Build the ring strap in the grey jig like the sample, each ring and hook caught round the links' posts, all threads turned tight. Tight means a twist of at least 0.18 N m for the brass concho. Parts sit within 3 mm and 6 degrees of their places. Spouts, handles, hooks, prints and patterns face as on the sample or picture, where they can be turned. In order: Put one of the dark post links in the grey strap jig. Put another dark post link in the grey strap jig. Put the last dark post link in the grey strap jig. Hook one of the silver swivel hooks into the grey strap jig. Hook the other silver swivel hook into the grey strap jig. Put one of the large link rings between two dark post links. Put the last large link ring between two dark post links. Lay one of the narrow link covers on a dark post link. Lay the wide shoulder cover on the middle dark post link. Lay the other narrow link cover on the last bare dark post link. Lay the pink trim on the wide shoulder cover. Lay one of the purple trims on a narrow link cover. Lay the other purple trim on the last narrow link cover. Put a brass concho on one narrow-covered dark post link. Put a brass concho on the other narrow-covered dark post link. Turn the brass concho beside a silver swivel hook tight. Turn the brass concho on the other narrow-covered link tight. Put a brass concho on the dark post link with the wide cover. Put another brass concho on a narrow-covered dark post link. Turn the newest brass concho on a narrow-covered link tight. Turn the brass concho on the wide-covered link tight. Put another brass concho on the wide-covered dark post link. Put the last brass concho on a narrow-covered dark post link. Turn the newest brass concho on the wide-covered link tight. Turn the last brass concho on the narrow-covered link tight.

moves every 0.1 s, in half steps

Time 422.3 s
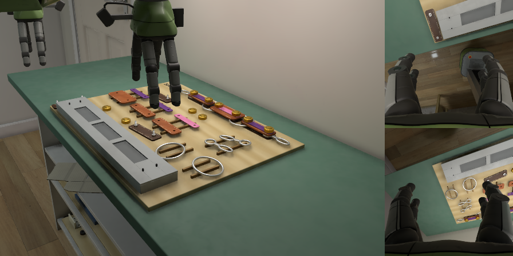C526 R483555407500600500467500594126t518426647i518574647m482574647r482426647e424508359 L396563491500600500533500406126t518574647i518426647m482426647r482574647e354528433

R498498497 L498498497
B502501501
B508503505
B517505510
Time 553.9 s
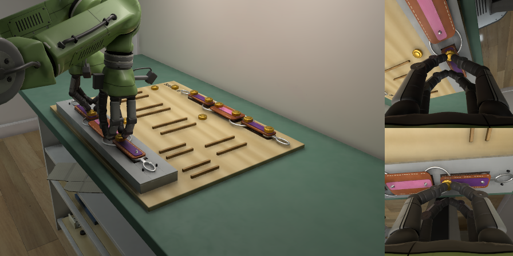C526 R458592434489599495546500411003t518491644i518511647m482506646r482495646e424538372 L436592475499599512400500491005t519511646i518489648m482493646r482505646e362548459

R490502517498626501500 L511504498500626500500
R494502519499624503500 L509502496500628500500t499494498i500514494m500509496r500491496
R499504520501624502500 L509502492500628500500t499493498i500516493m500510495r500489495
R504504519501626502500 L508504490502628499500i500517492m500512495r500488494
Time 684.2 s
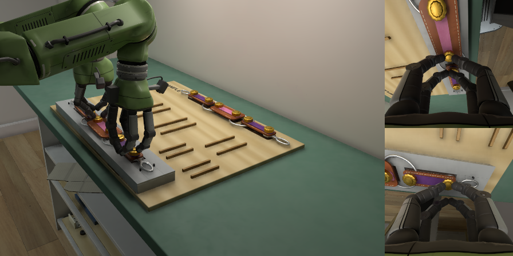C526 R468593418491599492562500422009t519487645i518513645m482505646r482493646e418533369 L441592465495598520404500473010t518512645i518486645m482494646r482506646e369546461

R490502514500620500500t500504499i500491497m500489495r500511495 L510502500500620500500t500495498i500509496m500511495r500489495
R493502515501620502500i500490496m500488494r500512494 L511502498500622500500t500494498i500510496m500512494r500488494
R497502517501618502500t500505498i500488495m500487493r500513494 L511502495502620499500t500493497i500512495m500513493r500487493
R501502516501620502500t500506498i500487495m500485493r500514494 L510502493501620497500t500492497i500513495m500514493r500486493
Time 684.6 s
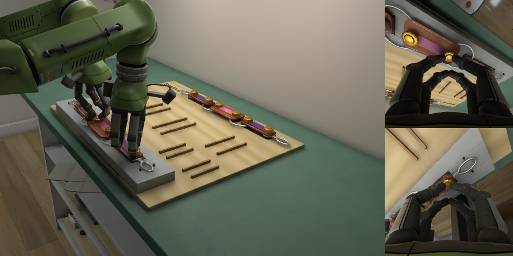C526 R466593421489599502482500402009t519487645i518513645m482505646r482493646e416537369 L444592464511598517416500554010t518512645i518486645m482495646r482506646e362546461

R503502515500620500500t500507497i500486494m500484492r500515493 L508502490499620498500t500491496i500514494m500515492r500484492
R507502514500618500500t500508496i500485493m500483491r500517491 L506502488500622500500t500490496i500515493m500517491
R511502512501620502500t500509496i500483493m500482490r500518491 L504502488500622500500t500489496i500516493m500518491r500482491
R513502508501620502500t500510496i500482492m500481489r500519490 L501502487499620498500t500488495i500518492m500519490r500481490
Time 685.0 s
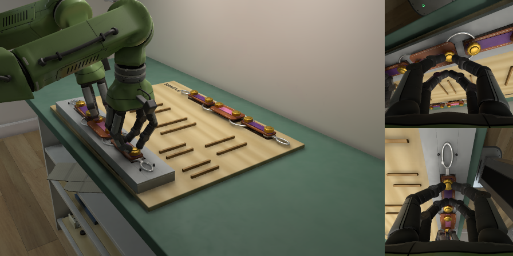C526 R468593424493599509420500440009t519487645i518513645m482504646r482494646e414540367 L445592462520598505476500597010t518512645i518486645m482495646r482506646e357545460

R515502504500618500500t500511495i500481491m500480488r500520489 L498502487499620498500i500519491m500520489r500480489
R517502503500618500500t500512495i500480491m500479488r500521489 L495504486499620498500t500487494i500520490m500521488r500479488
R516502499500620500500t500513494i500479490m500478487r500522488 L494504487499620498500t500486493i500521489m500522487r500478487
R515502494502620499500t500514494i500478489m500477486r500523487 L492504488500620500500t500485493i500523489m500523487r500477487
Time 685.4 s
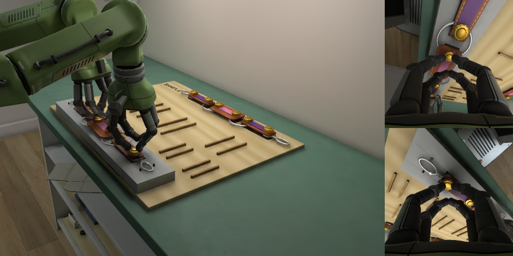C526 R471593424503599511405500531009t518487645i518512645m482504646r482494646e414542366 L444592459516598486565500576009t519512645i518486645m482495645r482505645e359544459

R513502491502620499500t500515493i500477488m500476485r500525486 L489504491500622500500t499484493i500524488m500524486r500476486
R514502488500618500500i500475487m500474484r500526485 L488502494500620500500t499484492i500525487m500525485r500474485
R509502489500596500500t500516492i500474486m500473483r500527484 L489502495497598499500t499483492i500526487m500526484r500473484
R506502491500570500500t500517491i500473485m500472482r500528483 L493504497497570499500t499482491i500527486m500527483r500473483
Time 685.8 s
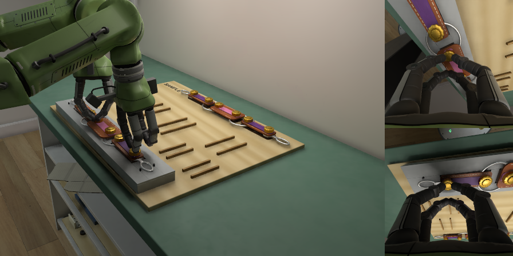C526 R474593423511599506455500589009t518487645i518512645m482504646r482494646e414543365 L442592458502598480600500506009t520512645i518487645m482495645r482505645e365542460

R504502492500552500500 L494504499498552501500t499481491i500528485m500528482r500472482
R504502492499546498500t501519490i500471483m500470480r500529481 L494504499500548500500t499481490i500529484m500529481r500471481
R503502493499536498500t501520490i500470483m500469479r500530480 L496504498500538500500t499480489i500530483m500530480r500470480
R501502494500524500500t501520489i500469481m500468478r500531479 L496504498500526500500t498479489i500531482m500531479r500469479
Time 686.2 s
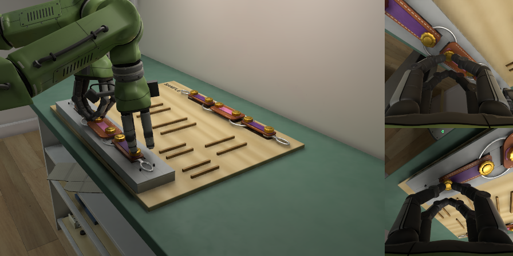C526 R474593421512599502487500599009t518487645i518512645m482504646r482494645e415544365 L440592458495598480597500474009t520512645i518486646m482495645r482505645e368541460

R502502496500518500500t501521488i500468480m500467477r500532478 L497504499498520501500t498478488i500532481m500532478r500468478
R502502496499516498500t500522488i500467479m500466476r500533477 L497504499498518501500i500533480m500533477r500467477
R499502496499514498500 L496504498498518501500t498477487i500534479m500534476r500466476
R499502496500514500500t500523487i500465478m500465474r500535475 L496504498500518500500t498476487i500535478m500535475r500465475
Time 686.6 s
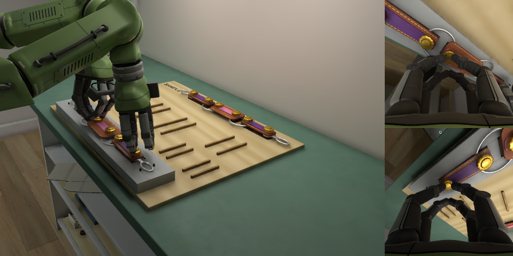C526 R474593421512599500497500600009t518487645i518512645m482504646r482494645e415544365 L440592458493598481593500464009t520511645i518486646m482495645r482505645e369540460

R499502496500516500500t500524486i500464477m500464473r500536474 L496504498500518500500t498475486i500536477m500536474r500464474
R499500498500500500500t501525486i500463476m500463472r500537473 L499500498500500500500t498475485i500537476m500537472r500463473
R500500500t501526485i500462475m500462471r500537472 Lt498474484i500538474m500537471r500463471
Ri500461474m500461470r500538471 Li500539473m500538470r500462470
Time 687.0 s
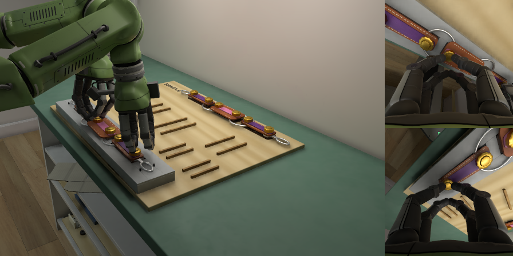C526 R474593421512599500501499600009t519487645i518512646m482504645r482495645e415544365 L440592458492598482592500461009t519511645i518486646m482495645r482505645e369540460

Rt500527484i500460473m500461469r500539470 Lt499472483m500539469r500461469
Rt500528483i500460471m500460467r500540468 Lt499472482i500541471m500540468r500460468
Ri500459470m500459466
R499502496500508500500t500529482i500458469m500459465r500541467 L499500498500510500500t499470481i500542469m500541466r500459466
R500502493499522498500t500530481i500457468m500458464r500542465 L498502497498524501500t499470480i500543468m500542464r500458465
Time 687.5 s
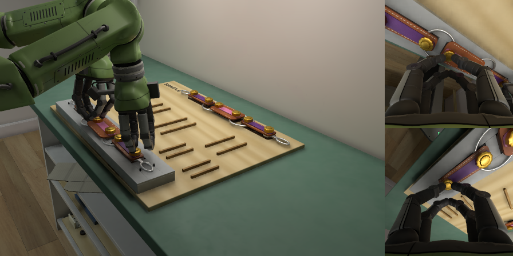C526 R474593421512599500503499600009t518487645i518512646m482504645r482495645e415544365 L440592458491598482591500459009t519511645i518486646m482496645r482505645e370540460

R499504491499532498500 L496504498497532499500
R499504491499536498500 L494504499497536499500
R500504493500528500500 L496504498500528500500
L498504497500516500500
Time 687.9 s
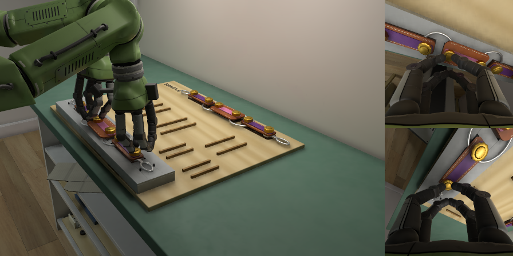C526 R474593420512599498524499597009t518487645i518512646m482504645r482495645e416544365 L439592459488598483581500441009t520511645i518486646m482496645r482505645e371539460

hold
hold
R501504494497516499500 L497504499498514501500
R500504493498528501500 L497504499498528501500
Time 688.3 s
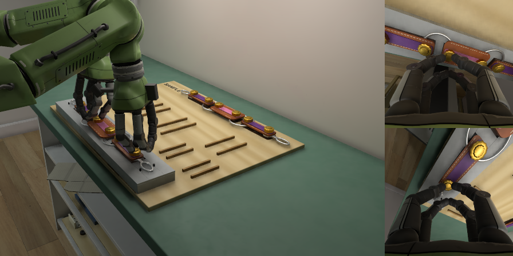C526 R474593420512599497531500595009t517487645i518512646m482504645r482495645e416544366 L439592459486598484576500435009t520511645i518486646m482496645r482505645e371538460

R499504491500534500500 L497504499500534500500
R499504491499532498500 L497504499500532500500
R500504493497522499500 L497504499498522501500
hold
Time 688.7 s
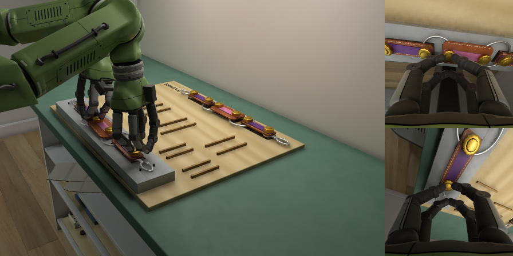C526 R474593419511599495546499589009t517487645i518512646m482504645r482495645e416545366 L439592459484598487564500423009t520511645i518486646m482496645r482505645e373537460

hold
L498504497499504498500
hold
hold
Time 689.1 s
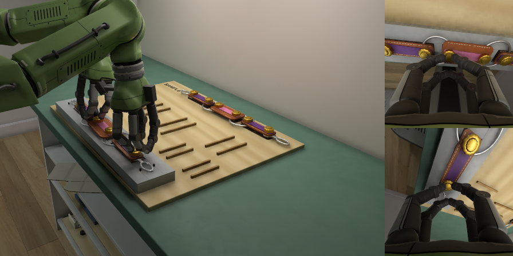C526 R474593419511599495546499589009t517487645i518512646m482504645r482495645e416545366 L439592459485598487564500423009t520511645i518486646m482496645r482505645e372537460

L499504498498516501500
L497504499498528501500
L497504499500534500500
L497504499500532500500
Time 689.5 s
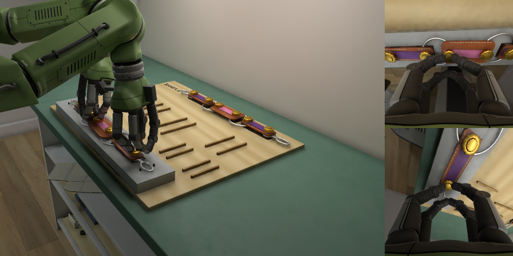C526 R474593419511599495546499589009t517487645i518512646m482504645r482495645e416545366 L438592460483598489553500415009t521511645i518486646m482496645r482505645e373536460

L497504499498522501500
L499504498498512501500
hold
hold
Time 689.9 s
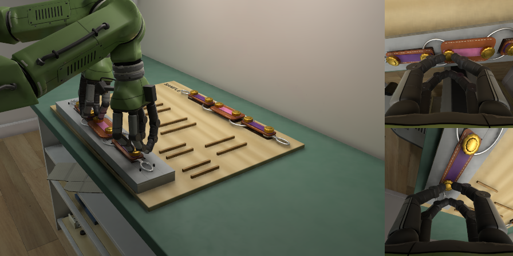C526 R474593419511599495546499589009t517487645i518512646m482504645r482495645e416545366 L438592460482598491545500411009t521511645i518486646m482496645r482505645e373536460

L497504499500512500500
L497504499500522500500
L497504499498526501500
L498504501498524501500
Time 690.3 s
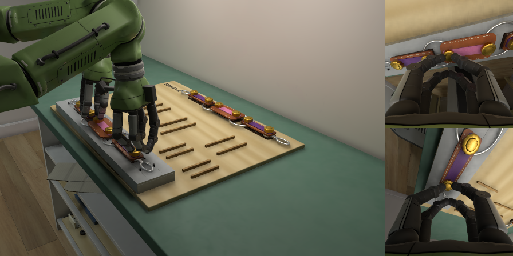C526 R474593419511599495546499589009t517487645i518512646m482504645r482495645e416545366 L438592460481598493536500407009t521511645i518486646m482496645r482505645e374535460

L497504499498516501500
hold
hold
R499500498500500500500 L499500498500500500500
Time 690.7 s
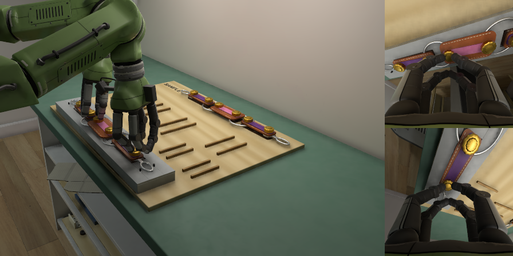C526 R474593419511599495546499589009t517487645i518512646m482504645r482495645e416545366 L438592461481598493531500405009t521511645i518486646m482496645r482505645e374535460

hold
hold
L499500498
R499500498500500500500 L499500498500500500500
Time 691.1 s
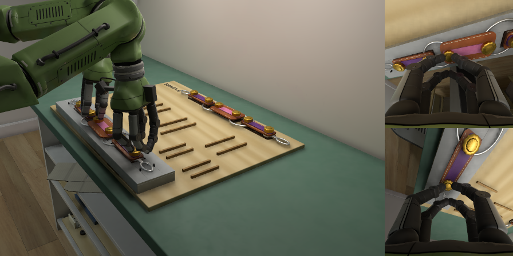C526 R474593419511599496545499589009t517487645i518512646m482504645r482495645e416545366 L438592460480598493532500405009t521511645i518486646m482496645r482505645e374535460

hold
Rm500459464r500541465 Lm500541464r500459465
Ri500457467m500459463 Lm500540464r500460465
Rr500540465 Li500544467
Rt501527484i500461473m500465470r500535471 Lt497473484i500540472m500534471r500465471
Rt501515493i500477488m500485488r500516488 Lt498486493i500524487m500515488r500485488
Rt501501500i500498499m500510500r500492500 Lt498501500i500504498m500491500r500509500
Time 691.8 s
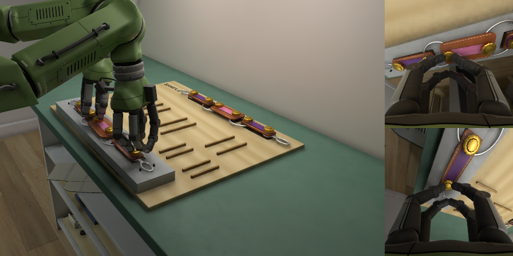C526 R474593419511599496544499590009t517487645i518512646m482504644r482494644e416545366 L439592460480598494533500406009t521511645i518486646m482495644r482505644e374535460

Rt501496502i500504501m500518503r500484503 Lt498506502i500497501m500483503r500517503
Ri500505501m500516503 Lt497506502
Rt501495502i500506501m500510502r500490502 Lt498506502i500496501m500490502r500510502
Rt501494502i500503501m500503501r500497501 Lt499502501m500498501r500503501
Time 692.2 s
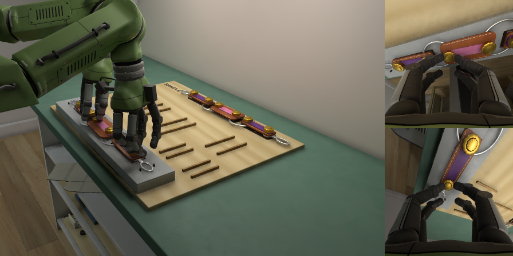C526 R474592419510599496545499589015t518486646i518517646m482520647r482480646e416545366 L438592460480598493532500405018t518518647i518483647m482479646r482520646e374535460

Ri500501500m500499500r500501500 Li500499500r500499500
Rt501495501i500499500 L498498501t501499500m500502500
Rm500498500r500502500 Li500501500r500498500
R498498501
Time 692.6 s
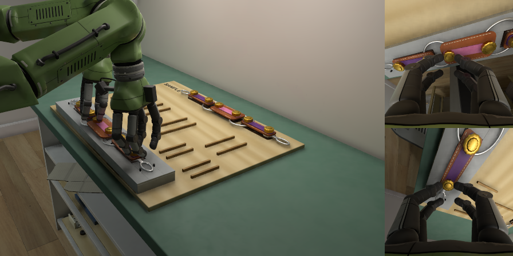C526 R474593419510599496545499589020t519480647i518517647m482519647r482481647e416545366 L438592460480598493532500405018t518517647i518483647m482481647r482519646e374534460

R499494498500502500500t499502500 L499498498500502500500m500501500
R501490497499504498500t499501500i500502500m500501500r500499500 L496494498500506500500t500501500i500499500
R499484496499504498500t499495499i500508500m500506500r500494500 L496478498t500506500i500493500m500495500r500506500
R499476498t500489499i500513500m500512500r500488500 L497456499t500512500i500488500m500489500r500511500
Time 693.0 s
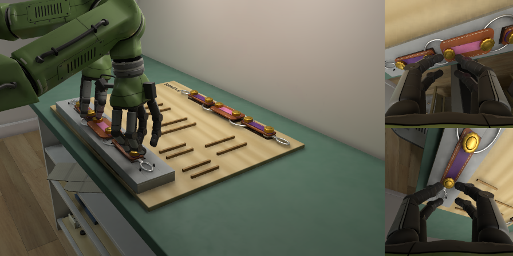C526 R474590418511599495547500588026t518478647i518521647m482522647r482478647e416544366 L438589460480598494530500404025t519521647i518480647m482479647r482521647e374534460

R497480502500504500500t500484500i500516500m500515500r500485500 L497438502t500516500i500484500m500485500r500515500
R495490506500506500500t500483500i500518500m500517500r500483500 L495428503501498497500t500517500i500482500m500483500r500517500
R489498512499508503500t500482500i500518500m500518500r500482500 L493426507501496497500t500514500i500484500m500485500r500515500
R486498515501510504500t500484500i500517500m500517500r500483500 L490426510502494496500
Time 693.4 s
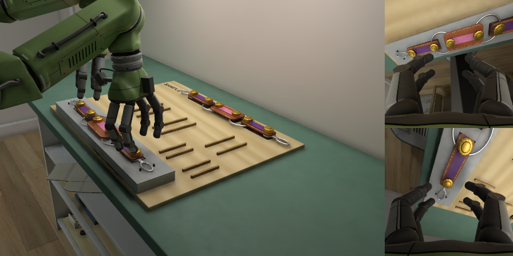C526 R473588420509599494551500586069t518457647i518542647m482542647r482458647e418544367 L437574462483598494531500405064t519541647i518460647m482461647r482540647e372526460

R484498519502512503500t500490500 L486436512502492496500
R484500519502514503500 L486454512501492494500
R482500517502514503500 L486474512502492496500
R482500517502514503500 L486488512502492496500
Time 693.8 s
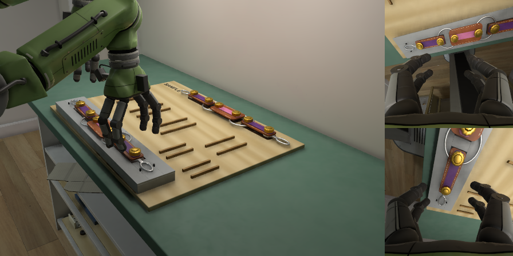C526 R469588424507600495559500581084t518450647i518550647m482550647r482450647e420545368 L435566464487599494537500407069t519542647i518457647m482458647r482543647e368520460

R484500519502512503500 L488496511502492496500
R484500519502512503500 L488500511502492496500
R484498519504514502500 L486500512504494495500
R482498517504514502500 L486500512503494493500
